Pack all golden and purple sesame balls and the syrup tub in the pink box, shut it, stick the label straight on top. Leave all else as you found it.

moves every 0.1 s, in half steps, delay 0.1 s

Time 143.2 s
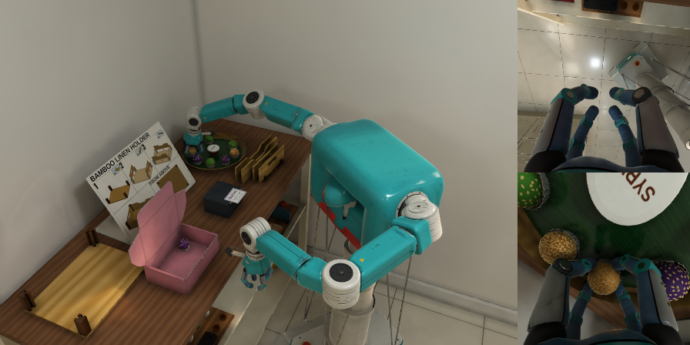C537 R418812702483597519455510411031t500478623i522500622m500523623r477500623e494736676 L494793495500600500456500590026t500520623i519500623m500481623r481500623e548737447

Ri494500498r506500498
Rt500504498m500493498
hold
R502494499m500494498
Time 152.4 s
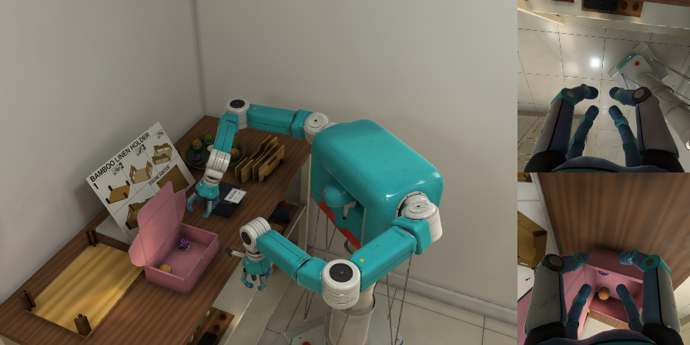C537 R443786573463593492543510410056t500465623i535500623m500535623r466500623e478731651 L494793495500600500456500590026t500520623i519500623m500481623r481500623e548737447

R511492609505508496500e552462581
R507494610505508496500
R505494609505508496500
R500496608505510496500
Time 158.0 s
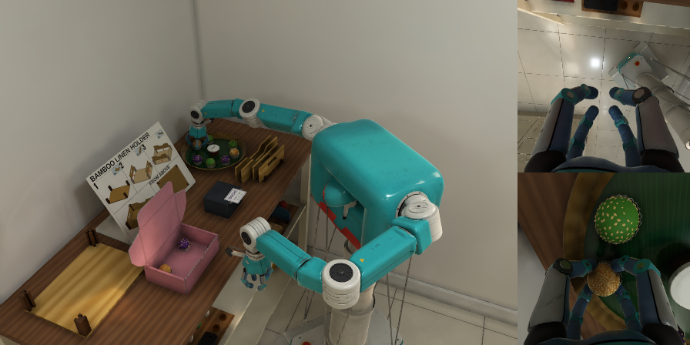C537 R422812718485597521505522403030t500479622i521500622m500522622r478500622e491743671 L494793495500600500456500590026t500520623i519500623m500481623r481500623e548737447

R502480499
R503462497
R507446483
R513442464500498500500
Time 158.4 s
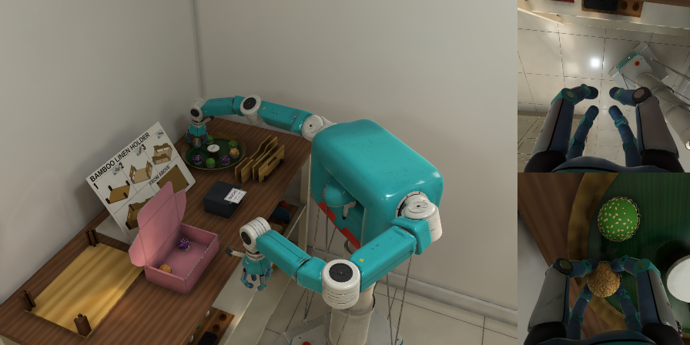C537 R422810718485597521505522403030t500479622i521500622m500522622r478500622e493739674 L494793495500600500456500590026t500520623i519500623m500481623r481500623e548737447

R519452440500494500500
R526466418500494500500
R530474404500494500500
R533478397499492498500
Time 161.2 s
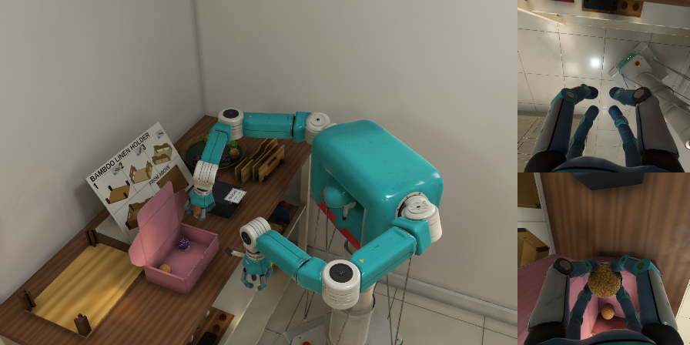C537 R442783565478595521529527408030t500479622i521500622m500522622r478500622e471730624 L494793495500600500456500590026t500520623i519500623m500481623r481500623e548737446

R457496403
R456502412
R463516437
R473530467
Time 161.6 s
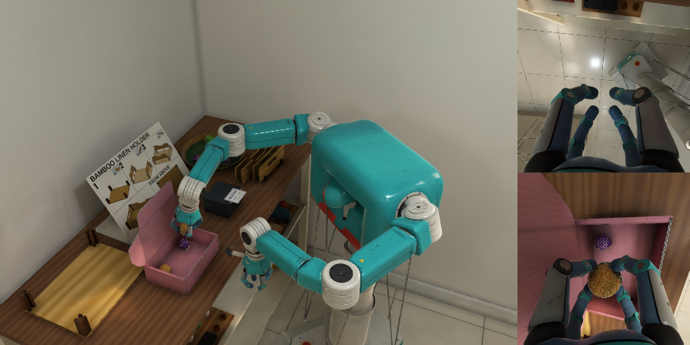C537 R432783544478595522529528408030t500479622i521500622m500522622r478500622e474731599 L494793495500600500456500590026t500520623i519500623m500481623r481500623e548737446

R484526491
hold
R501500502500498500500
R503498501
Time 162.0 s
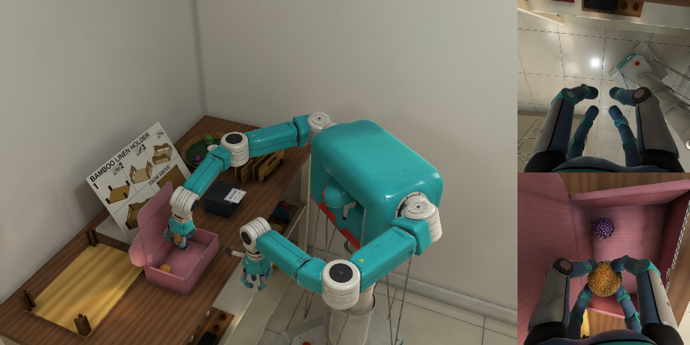C537 R428788539477595521529528408030t500479622i521500622m500522622r478500622e476733592 L494793495500600500456500590026t500520623i519500623m500481623r481500623e548737446

hold
hold
hold
hold
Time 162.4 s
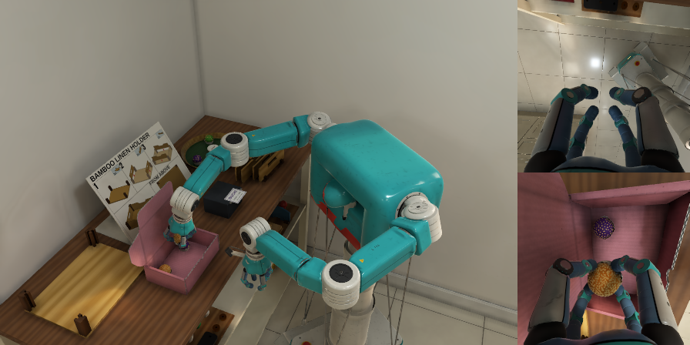C537 R428788539477595521530528409030t500479622i521500622m500522622r478500622e476733592 L494793495500600500456500590026t500520623i519500623m500481623r481500623e548737446

hold
hold
hold
hold
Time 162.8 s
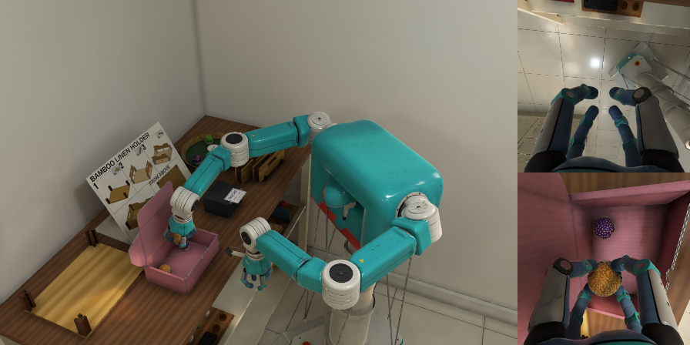C537 R428788539477595521530528409030t500479622i521500622m500522622r478500622e476733592 L494793495500600500456500590026t500520623i519500623m500481623r481500623e548737447

hold
hold
R497518503
R494540506
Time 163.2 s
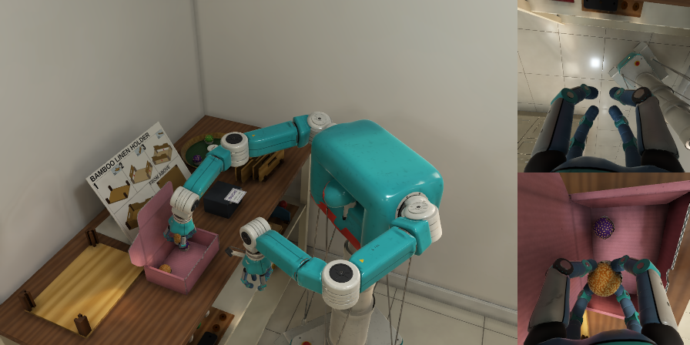C537 R428788540477595521530528409030t500479622i521500622m500522622r478500622e476733592 L494793495500600500456500590026t500520623i519500623m500481623r481500623e548737447

R491562512
R488568515
R488566515
R491558512
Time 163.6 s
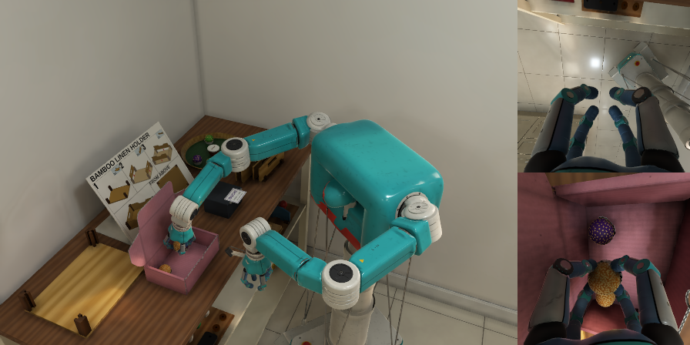C537 R426800542477595521530528409030t500479622i521500622m500522622r478500622e477740591 L494793495500600500456500590026t500520623i519500623m500481623r481500623e548737446

R494542508
R496526506
R499512503
hold
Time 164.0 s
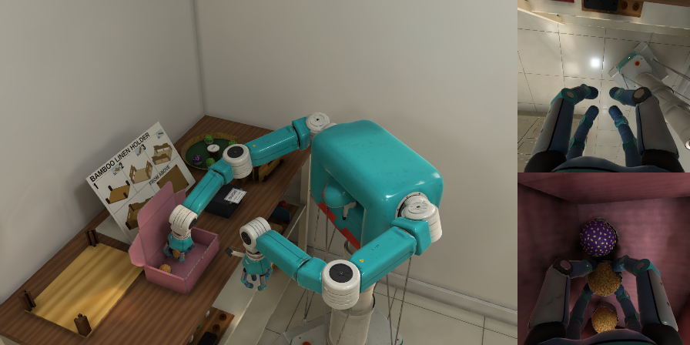C537 R424811543477595521530528409030t500479622i521500622m500522622r478500622e478745590 L494793495500600500456500590026t500520623i519500623m500481623r481500623e548737446

hold
hold
hold
hold
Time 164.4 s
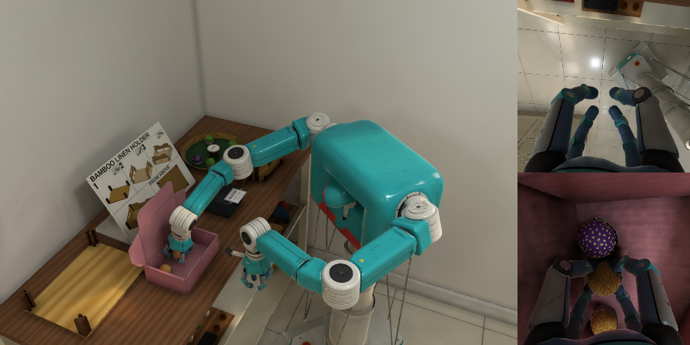C537 R424811543477595521530528409030t500479622i521500622m500522622r478500622e478746590 L494793495500600500456500590026t500520623i519500623m500481623r481500623e548737446

hold
hold
hold
hold
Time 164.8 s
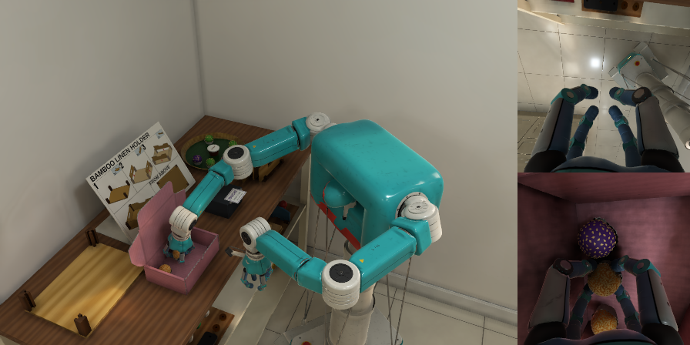C537 R424811543477595521530528409030t500479622i521500622m500522622r478500622e478745590 L494793495500600500456500590026t500520623i519500623m500481623r481500623e548737447

hold
hold
hold
hold
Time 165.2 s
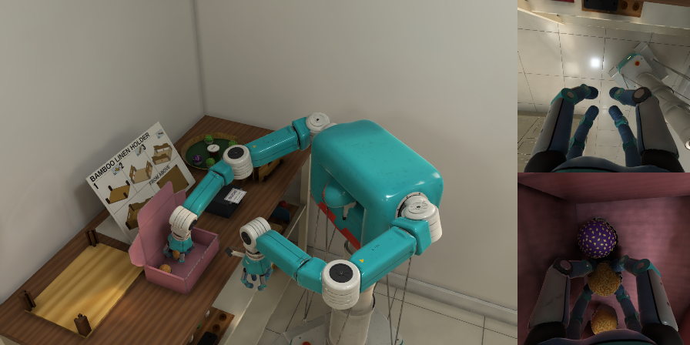C537 R424811543477595521530528409030t500479622i521500622m500522622r478500622e478745590 L494793495500600500456500590026t500520623i519500623m500481623r481500623e548737447

hold
hold
hold
hold
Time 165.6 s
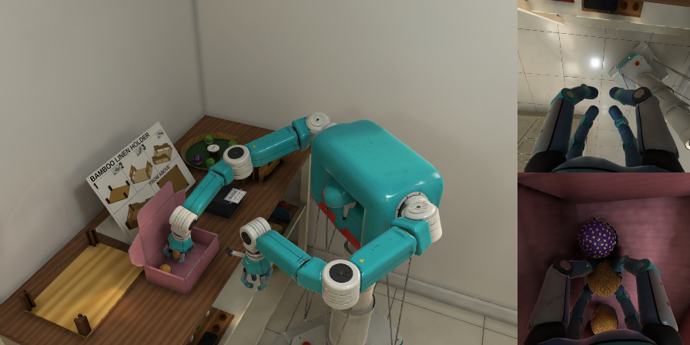C537 R424811543477595521530528409030t500479622i521500622m500522622r478500622e478745590 L494793495500600500456500590026t500520623i519500623m500481623r481500623e548737447

Rt500501500i498500500m500497500r503500499
Rt500495501i504500501m500503501r497500501
Rt500489501i511500501m500510501r490500501
Rt500488501i512500501m500512501r489500501
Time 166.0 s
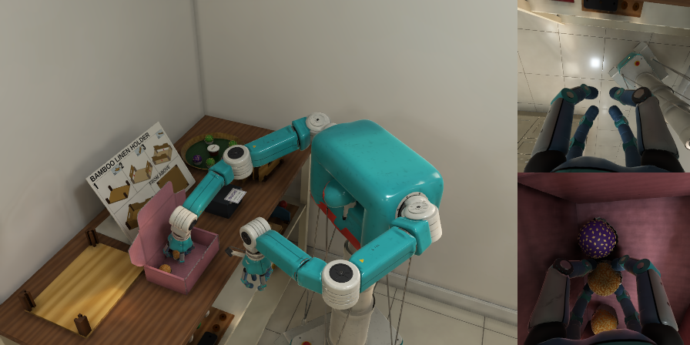C537 R424811543477595521530528409031t500478622i522500622m500522622r478500622e478745590 L494793495500600500456500590026t500520623i519500623m500481623r481500623e548737447

Rt500491500i510500500m500510500r491500500
Rt500496500i505500500m500505500
Rm500504500
Rm500504500
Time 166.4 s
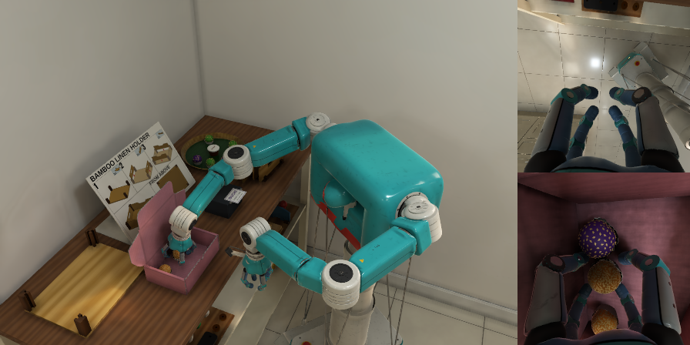C537 R424811543477595521530528409054t500465623i535500623m500533623r466500623e478745590 L494793495500600500456500590026t500520623i519500623m500481623r481500623e548737447

R502490499m500504501
R506476498
R509458495m500501500
R513440493m500499500
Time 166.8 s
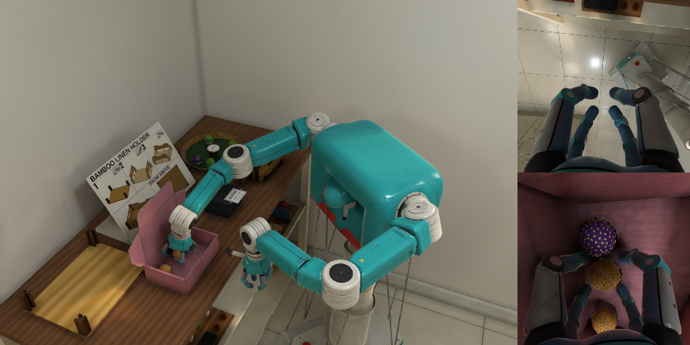C537 R425809543477595521530528409058t500465623i535500623m500536623r465500623e478744590 L494793495500600500456500590026t500520623i519500623m500481623r481500623e548737447

R524432506
R540438535498502501500m500499500
R549450561m500499500
R554462580496500501500
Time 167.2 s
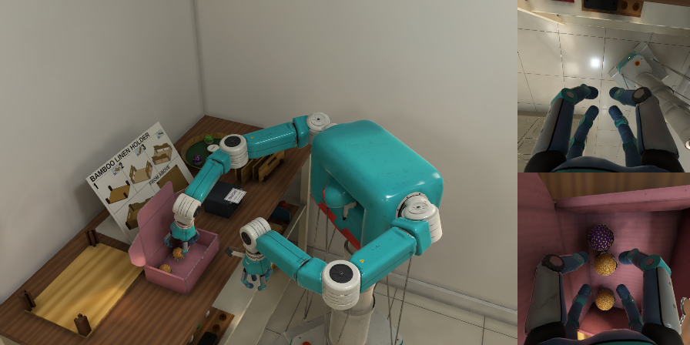C537 R430797545477595521530527408057t500465623i535500623m500535623r465500623e474738599 L494793495500600500456500590026t500520623i519500623m500481623r481500623e548737447

R558470590
R554476598497500499500
R545480603497502499500
R538484605
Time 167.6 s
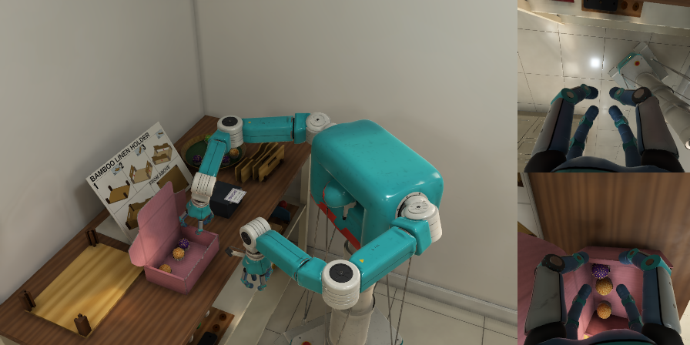C537 R441791563476595518530525408057t500465623i535500623m500535623r465500623e471733624 L494793495500600500456500590026t500520623i519500623m500481623r481500623e548737447

R532486608
R524488608500500500500
R518490610
R510494611498502501500
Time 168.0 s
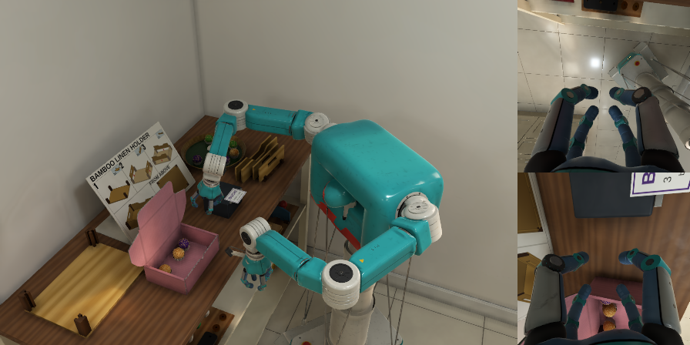C537 R447788583476595517529524407057t500465623i535500623m500535623r465500623e476729648 L494793495500600500456500590026t500520623i519500623m500481623r481500623e548737447

R504494611
R499494611497502499500
R493496611497502497500
R488496610496502499500
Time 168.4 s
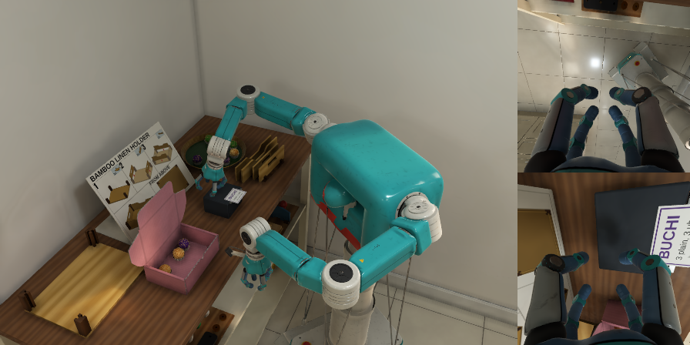C537 R448787610476596516528523407057t500465623i535500623m500535623r465500623e488724668 L494793495500600500456500590026t500520623i519500623m500481623r481500623e548737447

R484496610496504499500
R480496611496504499500
R478496610495502498500
R477496608495502498500
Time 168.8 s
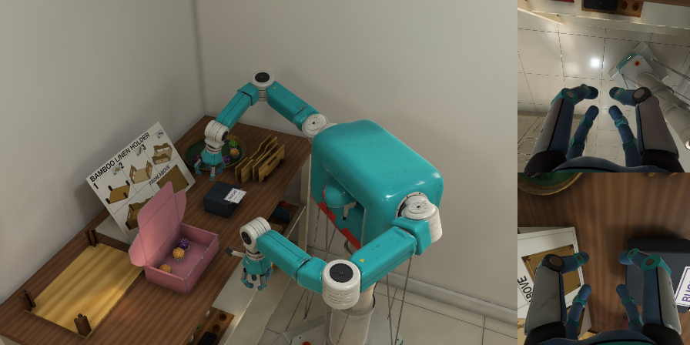C537 R445787633477596513526519405057t500465623i535500623m500535623r465500623e502717680 L494793495500600500456500590026t500520623i519500623m500481623r481500623e548737447

R475496609494504500500
R472496607494504500500
R472496607496502499500
R470498606496502499500
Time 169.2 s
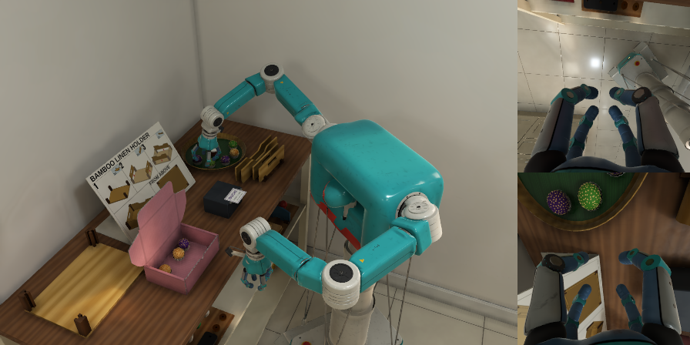C537 R439787656479597509524514404057t500465623i535500623m500535623r465500623e511712685 L494793495500600500456500590026t500520623i519500623m500481623r481500623e548737447

R469502604
R471506597498502501500
R474516582496502501500
R481530554
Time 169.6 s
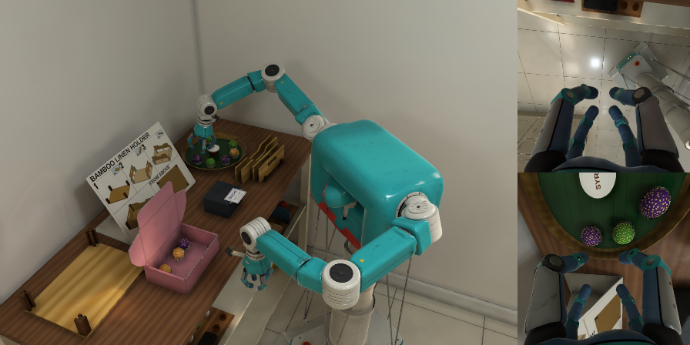C537 R433788678479598507523512403057t500465623i535500623m500535623r465500623e512712686 L494793495500600500456500590026t500520623i519500623m500481623r481500623e548737446

R489536527500500500500
R497522510
hold
R502496499
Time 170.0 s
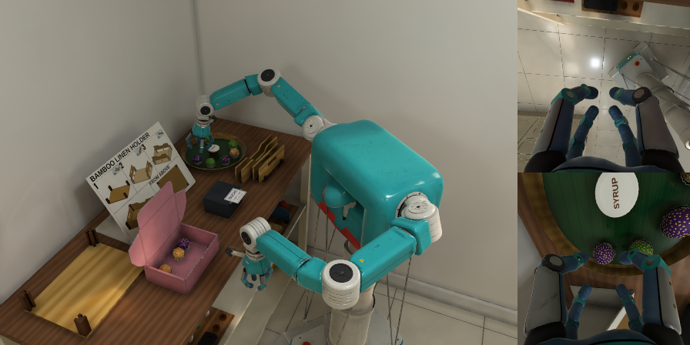C537 R430794686480598506522510403057t500465623i535500623m500535623r465500623e509716685 L494793495500600500456500590026t500520623i519500623m500481623r481500623e548737446

hold
hold
Re497492497
R499498498
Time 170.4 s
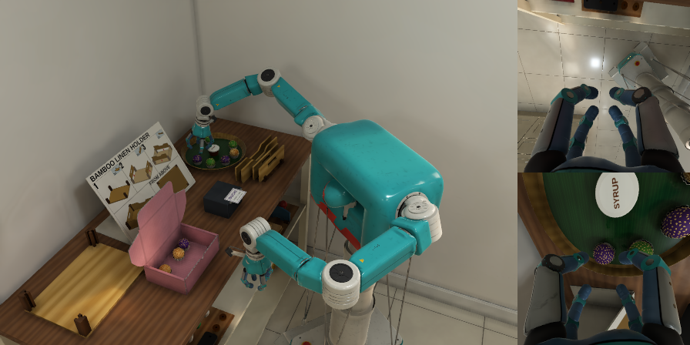C537 R430794686480598506522511403057t500465623i535500623m500535623r465500623e509716685 L494793495500600500456500590026t500520623i519500623m500481623r481500623e548737446

R499496498
hold
hold
R497520503
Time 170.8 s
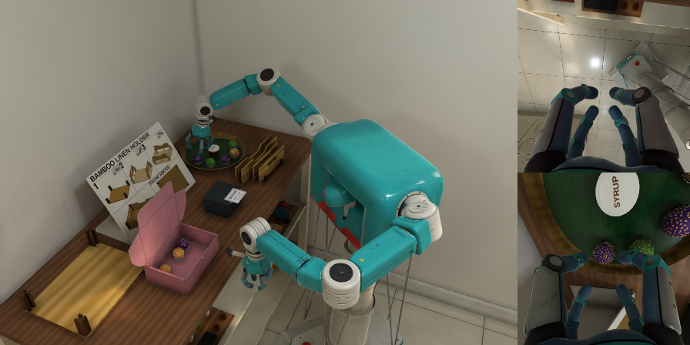C537 R429794686480598506522511403057t500465623i535500623m500535623r465500623e508715685 L494793495500600500456500590026t500520623i519500623m500481623r481500623e548737447

R492546507
R488564508
R490566508
R493554505
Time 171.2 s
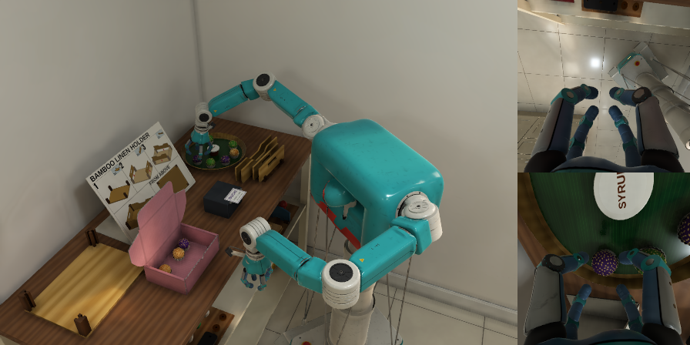C537 R427805687480598506523510403057t500465623i535500623m500535623r465500623e505720683 L494793495500600500456500590026t500520623i519500623m500481623r481500623e548737447

R494538502
R498518501
R501504502
hold
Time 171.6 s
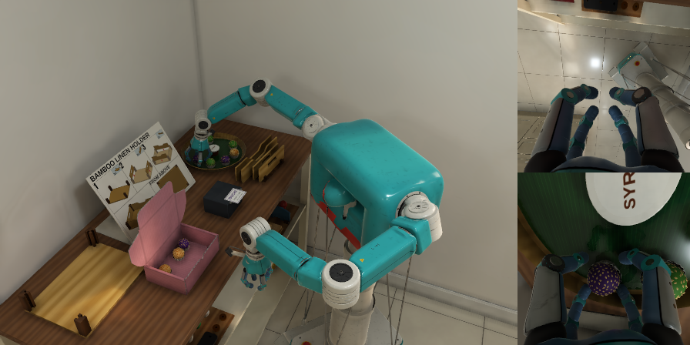C537 R426812687480598506522511403057t500465623i535500623m500535623r465500623e502725682 L494793495500600500456500590026t500520623i519500623m500481623r481500623e548737447

hold
Rt500505500i496500500m500496500r504500500
Rt500512500i488500500m500488500r512500500
Rt500512500m500488500r512500500
Rt500502499i498500499m500497499r503500499
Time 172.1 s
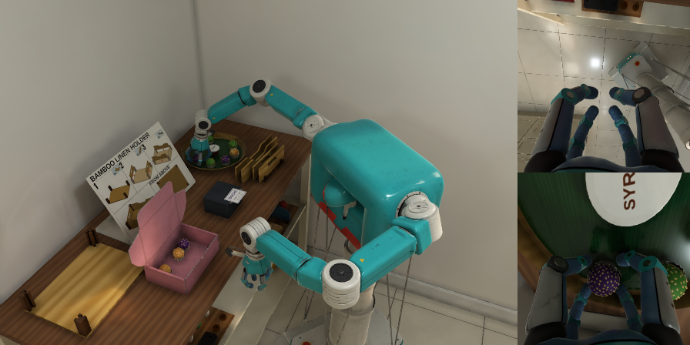C537 R426812687480598506523511403042t500473623i529500623m500528623r472500623e502725682 L494793495500600500456500590026t500520623i519500623m500481623r481500623e548737447

Rt500506498i492500497m500491497r508500497
Rt500506498i492500498r508500497
hold
hold
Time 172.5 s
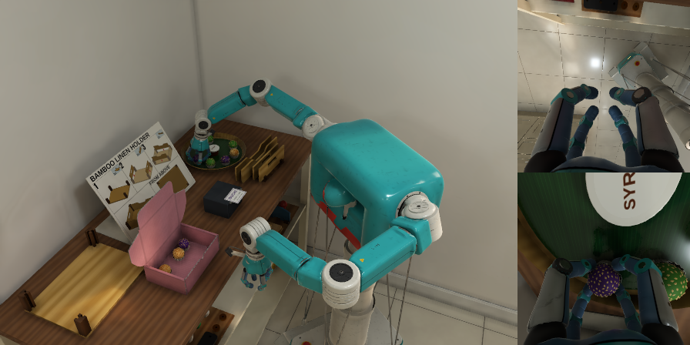C537 R426812687480598506523511403031t500478622i522500622m500523622r477500622e502725682 L494793495500600500456500590026t500520623i519500623m500481623r481500623e548737447

hold
hold
hold
R502480499
R503462497r505500499
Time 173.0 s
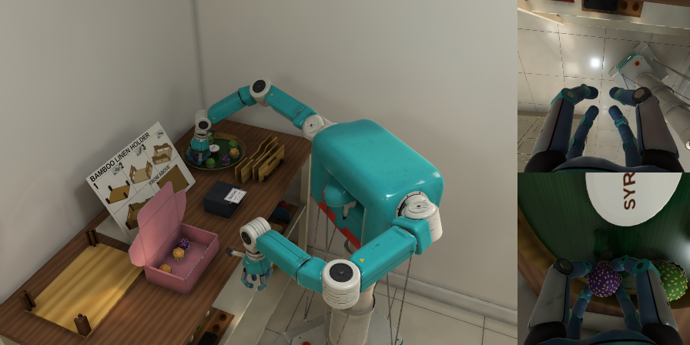C537 R426812687480598506523511403030t500479622i522500622m500522622r478500622e502725682 L494793495500600500456500590026t500520623i519500623m500481623r481500623e548737447

R507446483
R513440466t500503499m500495499
R520444438500498500500
R528456411500496500500
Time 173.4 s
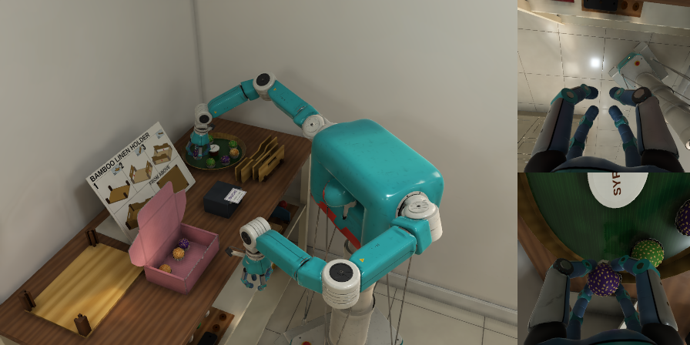C537 R428801682479598506523511403030t500479622i522500622m500522622r478500622e505720683 L494793495500600500456500590026t500520623i519500623m500481623r481500623e548737447

R531466398501496502500
R533472395501496502500m500495498
R532474393501496502500
R530476394500496500500
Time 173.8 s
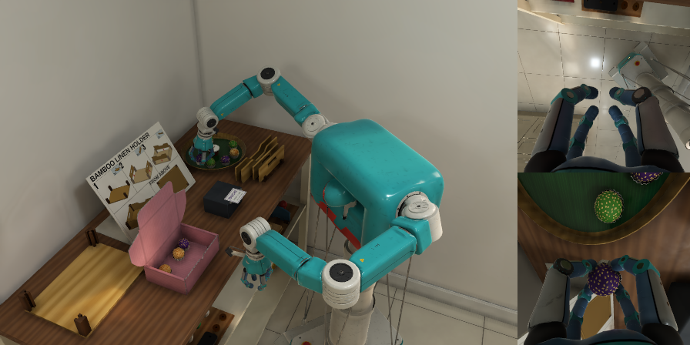C537 R434794660478597506525512404030t500479622i522500622m500522622r478500622e508714684 L494793495500600500456500590026t500520623i519500623m500481623r481500623e548737447

R529478392500496500500
R529480392501496502500
R528482393
R526482393501498502500
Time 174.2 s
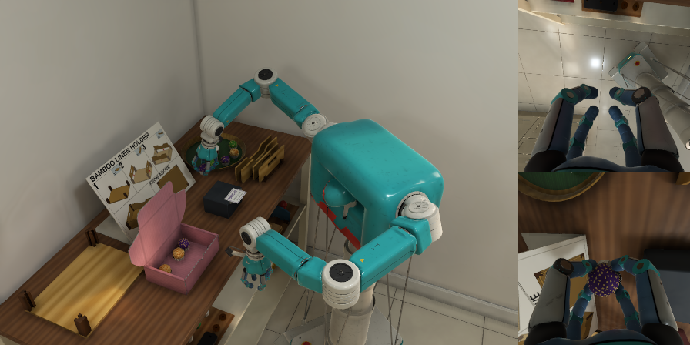C537 R440790637476597506528513405029t500479622i522500622m500521622r478500622e504715682 L494793495500600500456500590026t500520623i519500623m500481623r481500623e548737447

R522482390501496502500e450518461
R522484390501496502500e444520450
R518484390e441522442
R514486389501498502500e440522434
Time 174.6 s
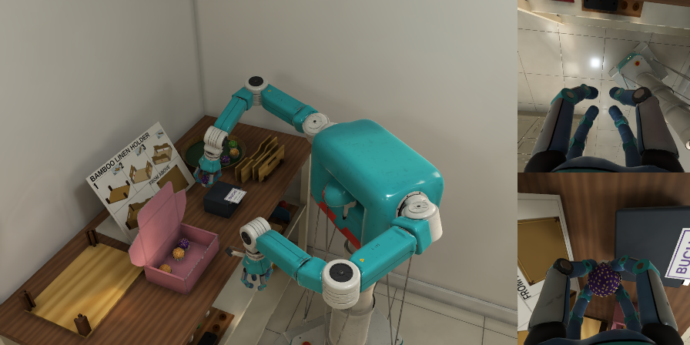C537 R445787613475597506530514406029t500479622i522500622m500521622r478500622e494719674 L494793495500600500456500590026t500520623i519500623m500481623r481500623e548737447

R507488389
R503490389501498502500
R498488386
R492490388498498501500
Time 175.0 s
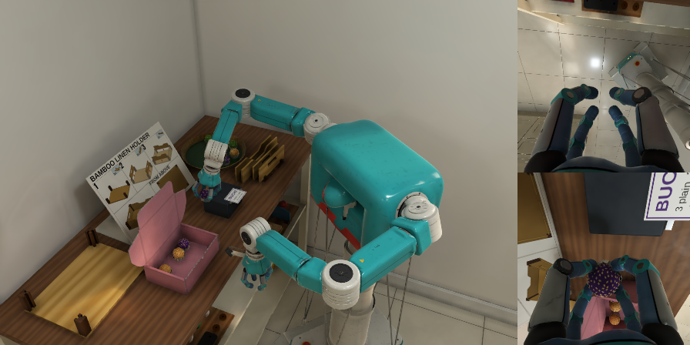C537 R446785589473596507531515406029t500479622i522500622m500521622r478500622e481724658 L494793495500600500456500590026t500520623i519500623m500481623r481500623e548737446

R486492390498496501500t500503499
R480492390
R473492393
R466492393
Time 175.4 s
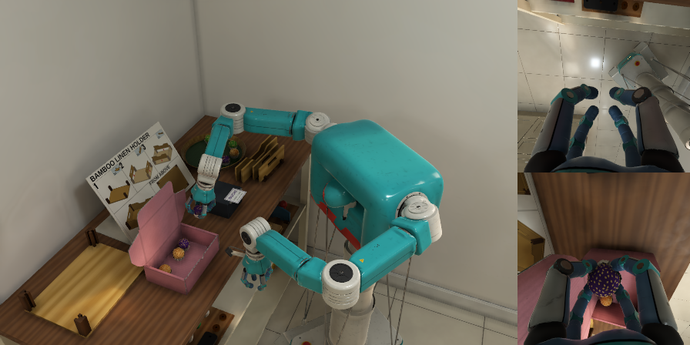C537 R442783565473596506532515407029t500479622i522500622m500521622r478500622e473728636 L494793495500600500456500590026t500520623i519500623m500481623r481500623e548737446

R461492395t500503499i495500498
R456494399
R453498409
R453506421
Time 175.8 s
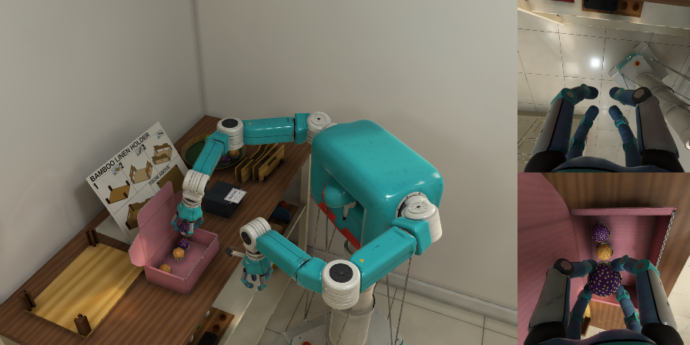C537 R433783543473596506532515407029t500479622i521500622m500521622r478500622e471730611 L494793495500600500456500590026t500520623i519500623m500481623r481500623e548737446

R462520448499498503500
R474532473
R487524492
hold
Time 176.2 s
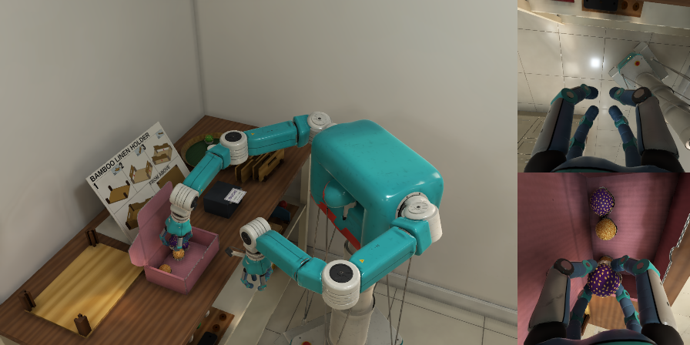C537 R425788533473596506533515407029t500479622i521500622m500521622r479500622e475733594 L494793495500600500456500590026t500520623i519500623m500481623r481500623e548737446

hold
hold
hold
hold
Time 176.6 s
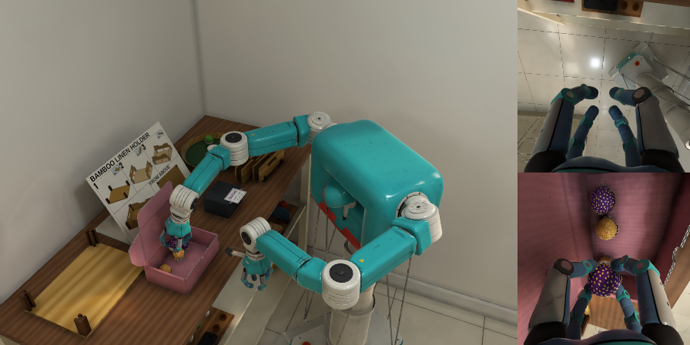C537 R425788533472596506533515407029t500479622i521500622m500521622r479500622e475733593 L494793495500600500456500590026t500520623i519500623m500481623r481500623e548737446

hold
R501496502
hold
hold
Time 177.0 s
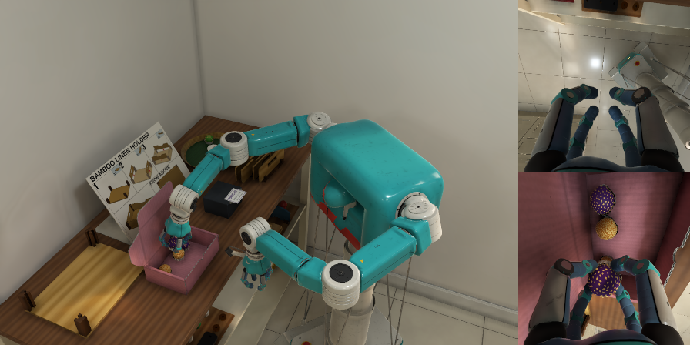C537 R425788533472596506533515407029t500479622i521500622m500521622r479500622e475733593 L494793495500600500456500590026t500520623i519500623m500481623r481500623e548737446

hold
hold
hold
hold
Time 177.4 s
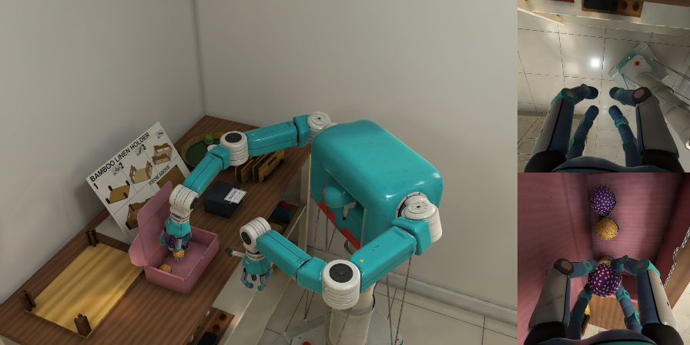C537 R425788533472596506533515407029t500479622i521500622m500521622r479500622e475733593 L494793495500600500456500590026t500520623i519500623m500481623r481500623e548737446

hold
hold
hold
R499518503
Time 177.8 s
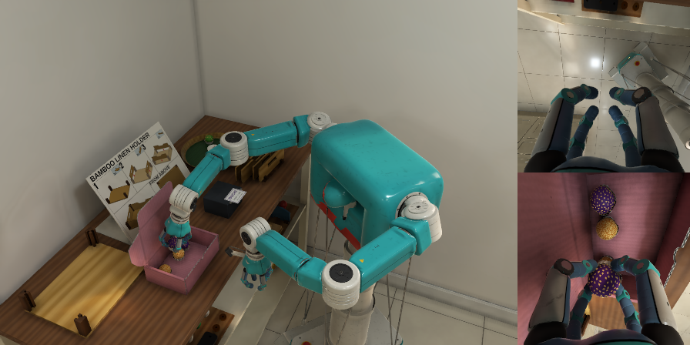C537 R425788533472596506533515407029t500479622i521500622m500521622r479500622e475733593 L494793495500600500456500590026t500520623i519500623m500481623r481500623e548737446

R493542505
R489562504
R487570505
R487568505
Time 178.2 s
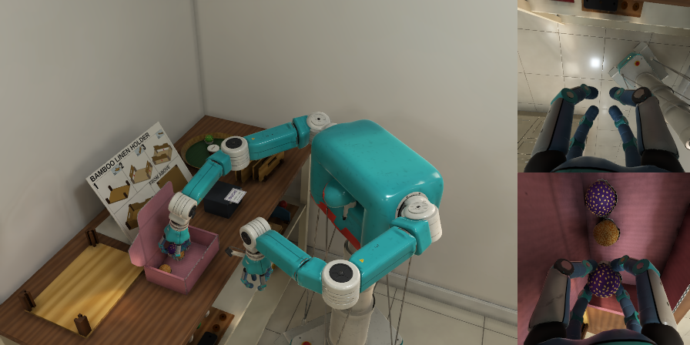C537 R423796533472596506533515407029t500480622i521500622m500521622r479500622e476738592 L494793495500600500456500590026t500520623i519500623m500481623r481500623e548737446

R489558504
R492542503
R496526501m500495499
R498512501
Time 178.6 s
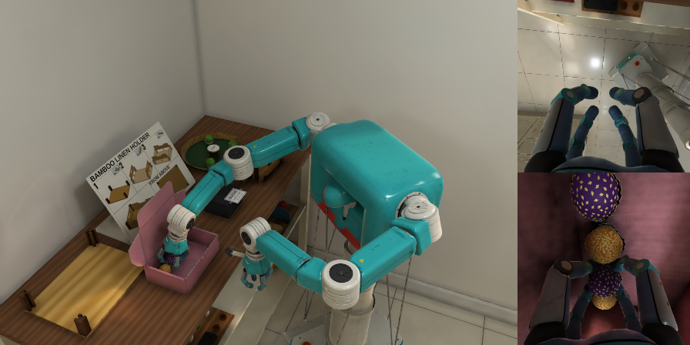C537 R420810534473596506533515407028t500480622i521500622m500521622r479500622e479745588 L494793495500600500456500590026t500520623i519500623m500481623r481500623e548737446

hold
Rt500503499
R503496501
hold
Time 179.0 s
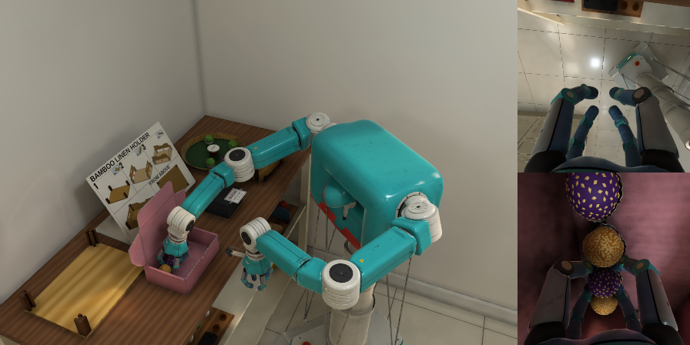C537 R420811534472596505533515407028t500480622i521500622m500521622r479500622e480746587 L494793495500600500456500590026t500520623i519500623m500481623r481500623e548737446

hold
Rr505500498
hold
hold
